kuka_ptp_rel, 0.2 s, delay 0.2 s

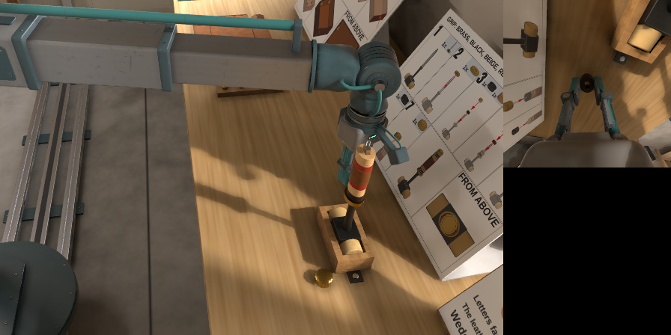R joints 13 89 193 199 0 -89 -124, 879 -197 48, 0 0 -100, -93 -36 0, 24. Torso joints 586. Camera 570 -795 703, 13 69 -71, 99 -17 2

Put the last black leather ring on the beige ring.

PTP_REL {A1 0.94, A2 3.69, A3 1.9, A4 1.8, A5 0.01, A6 -3.58, A7 4.44}
GRIP(17.8)
